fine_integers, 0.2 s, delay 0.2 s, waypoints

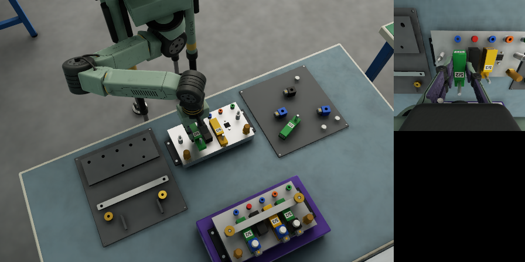R 591 -58 106, 0 0 -100, -1 100 0, 25. Base. Camera 1079 -246 1149, -41 17 -90, 41 91 -2
59085,-5811,10609,80,-31399,-56,2539,0,0,0

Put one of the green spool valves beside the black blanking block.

59283,-6341,8609,68,-31444,8,0,-9,2,2
